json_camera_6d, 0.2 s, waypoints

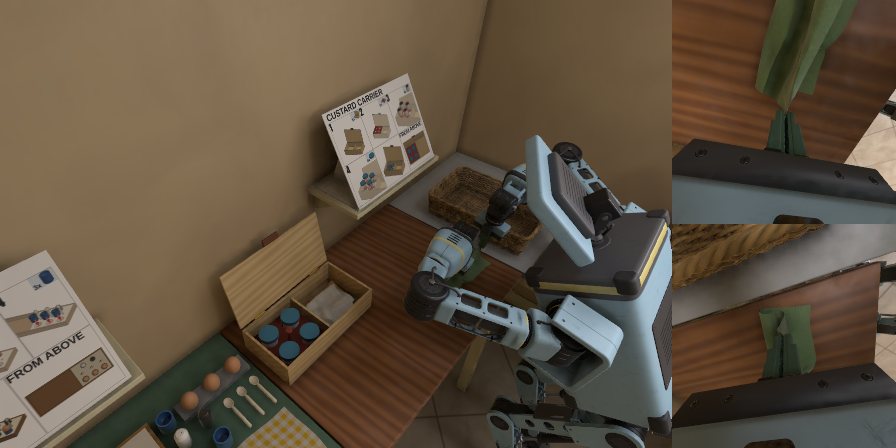R 535 73 1543, -9 71 70, 69 55 -48, 2. L 367 177 1419, -9 70 70, 74 52 -43, 2. Base. Camera 1141, 0 -76 -65
{"right": {"position": [0.535, 0.073, 1.543], "rotation": [0.722, -0.436, 0.537, 0.686, 0.550, -0.477], "gripper": 0.002}, "left": {"position": [0.367, 0.177, 1.419], "rotation": [0.667, -0.481, 0.569, 0.740, 0.521, -0.425], "gripper": 0.002}, "base": [0.000, 0.000, 0.000]}

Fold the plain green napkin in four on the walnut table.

{"right": {"position": [0.522, 0.055, 1.543], "rotation": [0.704, -0.448, 0.551, 0.705, 0.529, -0.472], "gripper": 0.000}, "left": {"position": [0.357, 0.161, 1.417], "rotation": [0.667, -0.485, 0.566, 0.742, 0.508, -0.438], "gripper": 0.000}, "base": [0.000, 0.000, -0.001]}
